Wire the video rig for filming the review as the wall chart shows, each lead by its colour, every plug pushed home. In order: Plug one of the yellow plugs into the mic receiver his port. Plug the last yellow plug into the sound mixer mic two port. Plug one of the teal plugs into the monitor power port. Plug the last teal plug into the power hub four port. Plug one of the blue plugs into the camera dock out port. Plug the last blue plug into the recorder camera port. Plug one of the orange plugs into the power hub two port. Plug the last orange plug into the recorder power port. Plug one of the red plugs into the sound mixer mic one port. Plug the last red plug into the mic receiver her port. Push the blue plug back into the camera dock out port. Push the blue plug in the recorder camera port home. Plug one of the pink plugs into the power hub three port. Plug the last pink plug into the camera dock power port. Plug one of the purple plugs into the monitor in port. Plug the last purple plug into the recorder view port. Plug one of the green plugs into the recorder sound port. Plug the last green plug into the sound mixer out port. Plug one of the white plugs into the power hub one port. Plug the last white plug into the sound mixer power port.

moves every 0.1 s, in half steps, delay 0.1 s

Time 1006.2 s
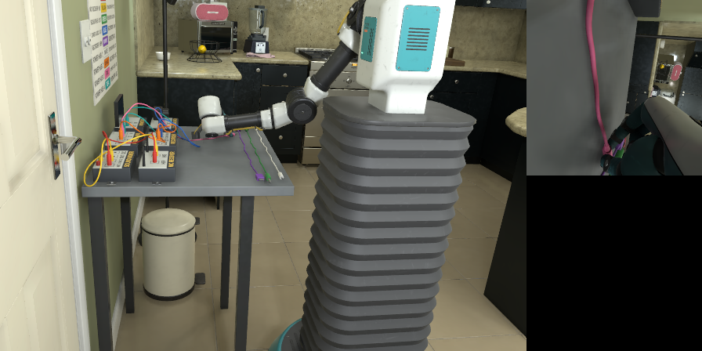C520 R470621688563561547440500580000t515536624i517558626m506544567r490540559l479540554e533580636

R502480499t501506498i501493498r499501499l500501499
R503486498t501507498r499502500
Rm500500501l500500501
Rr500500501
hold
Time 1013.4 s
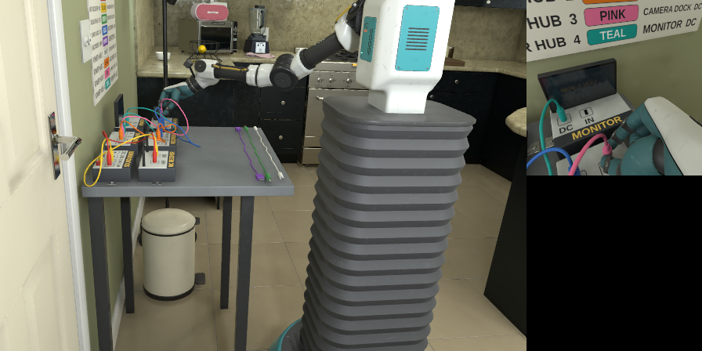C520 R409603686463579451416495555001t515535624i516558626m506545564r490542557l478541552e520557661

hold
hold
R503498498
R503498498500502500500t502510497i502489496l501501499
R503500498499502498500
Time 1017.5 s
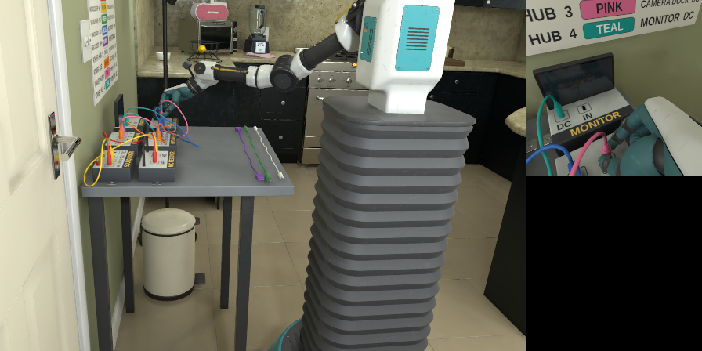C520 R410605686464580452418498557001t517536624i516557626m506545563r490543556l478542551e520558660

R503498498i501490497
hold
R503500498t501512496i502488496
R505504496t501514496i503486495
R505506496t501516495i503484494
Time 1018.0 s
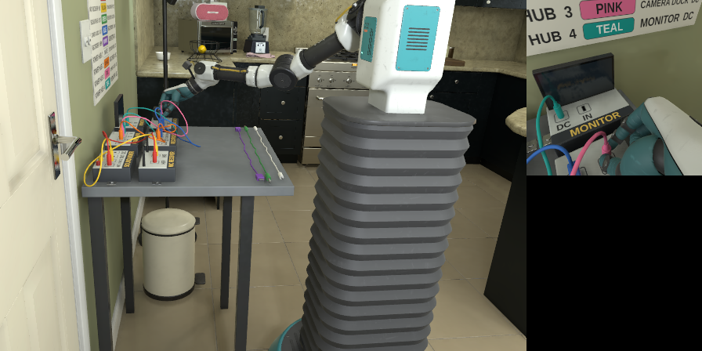C520 R410605686464580452418498557001t517536624i516557626m506545563r490543555l478542551e519557660

R506508495t501518494i502482493
R506510495t501519492i502480491
R506512495t502520492i503479491
R505514496t501514494i503484493
hold
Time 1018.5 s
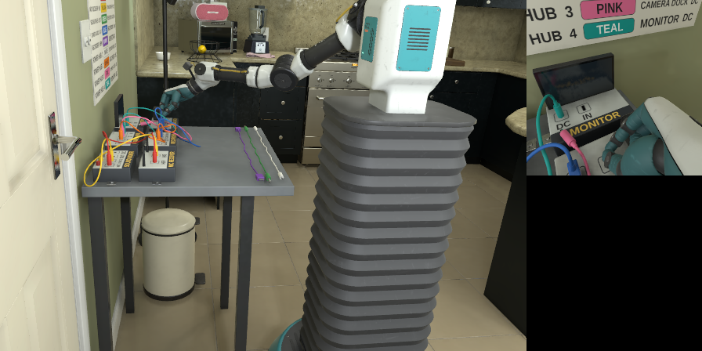C520 R410606686463580453418496557000t517542623i517551624m506545562r490543555l478542551e519558659

R505510496
R503506498t501515494
hold
R500504497
Rt500511496i501488495m500501499r500501500l500500499
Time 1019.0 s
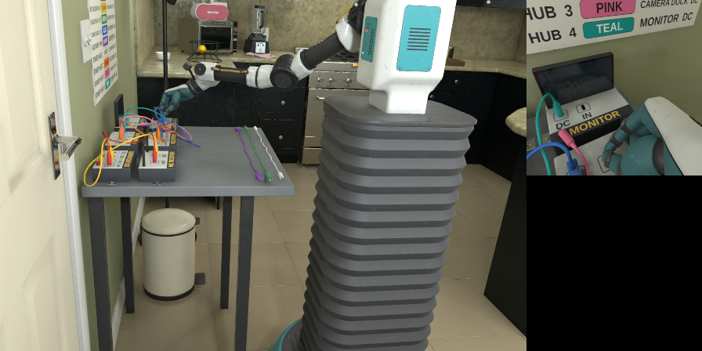C520 R410606686464580453418497558000t516541623i517551624m506545562r490543555l478542551e519558659

Rt499501499i500497499m500501498r499501499l499501498
Rt499498500i501500500m500500501r500500501l500500501
Rm500499504r500499503l501499503
Rm500499505r500499505l501498504
Rt500506498i500495498m500499505r500500505
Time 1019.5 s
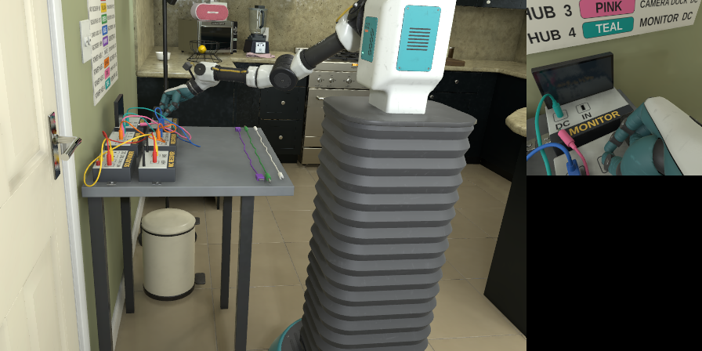C520 R410606686464580453418497558000t516539623i518552625m506544563r490541556l478541552e519558659

Rt501513495i502488495
Rt502517494i503484493m500501501r500501501l501500500
Rt501508497i501492496m500501498r500501499l500501498
Rt500499500i500501500r500501498
Rt500498500m500501500r500502500
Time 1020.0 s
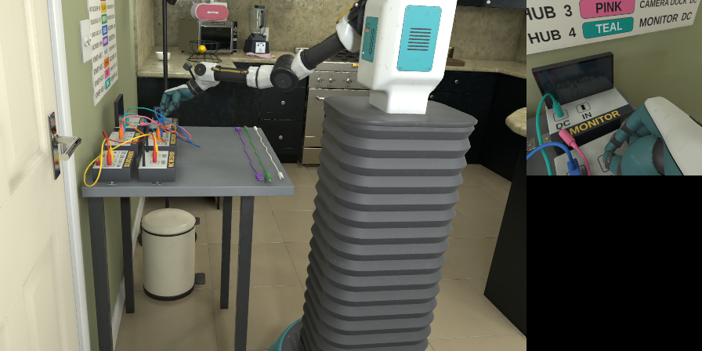C520 R410606686463580453419497558000t515541623i517551624m506544563r490541556l478541552e519558659

Ri500501501m500501503r500501503l501499501
Rt501501500i501499500m500501504r500500505l501499503
R502500496t501509497i502491497
R500496497t502516493i503484492m500501502r499501502l501500500
Rt502513495i502487494m500501499r499502499l500501498
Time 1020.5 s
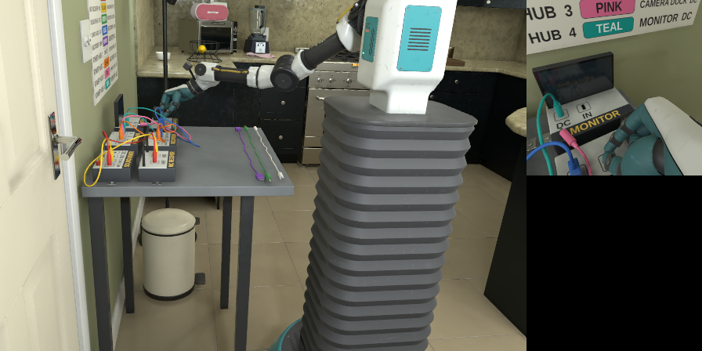C520 R410606686464580453419497558000t515540622i518551624m507544565r490541558l478541554e520558659

Rt501504499i501497499m500500497r500501498
Rt501497501i500503501m500501498r500501499l500501498
Rt500497500m500501501r500501501l501500500
R503496498t500498500m500500503r500500503l501499502
R503492498i499501500m500501503l500500501
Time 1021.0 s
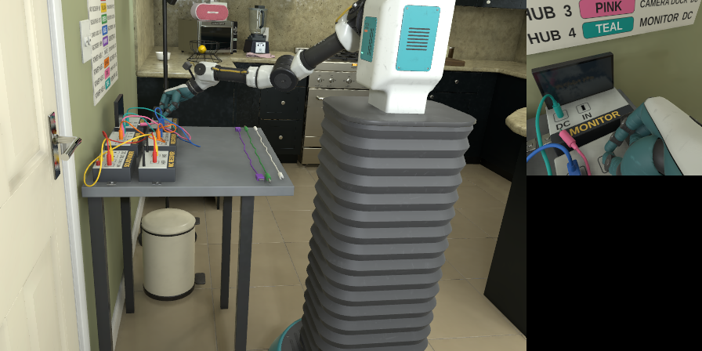C520 R410606686464580452418498558000t515538622i517553625m507544563r490542556l478542552e520558659

R502480499t500497501i499505501m500500504r500499503l500500502
R500468497t500492501i498511501m499499508r500499506l500500503
R502460496500500500500t500491501i498513501m499500505l501498506
R501462494501502502500t500493501m500500502
R496472491500508500500m500500502r500500502
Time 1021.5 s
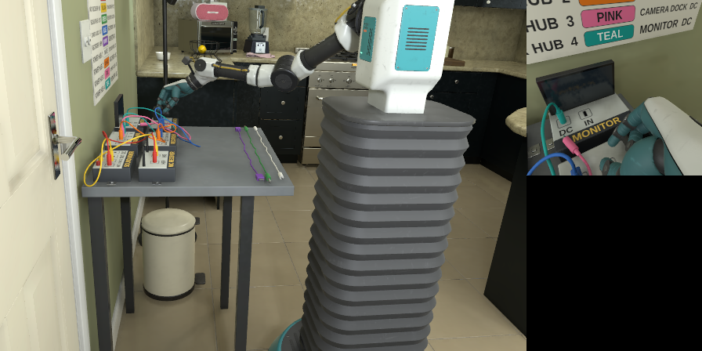C520 R409600686464580452418498558009t515530624i515565626m506544571r490540563l479540557e521558661

R490482487500512500500i500502500m500499503r500500502
R486490485499514498500r500500502l500500501
R488494487500514500500t500501500r500500502
R488496487500516500500m500500501
R488496487498516501500
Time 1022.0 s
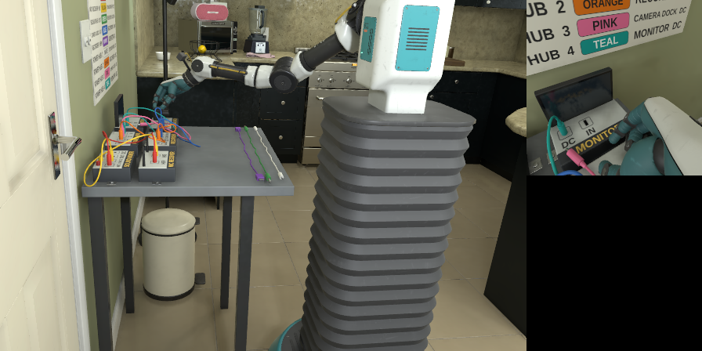C520 R406598684460580456425498566012t515529624i515568626m506543574r490540566l479539560e520559658

R488496487497516500500
R486494488499514498500
R486496485499514498500
R488496487500514500500
R488498487500516500500
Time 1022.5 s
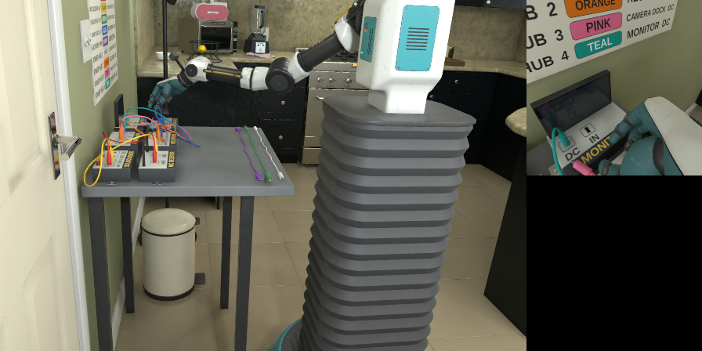C520 R402598681455580460434500575012t515529624i515568626m506543574r490540566l479539560e516559652

R488500487500514500500
R488506484500512500500
R491514484500508500500
R495520484
R498522487
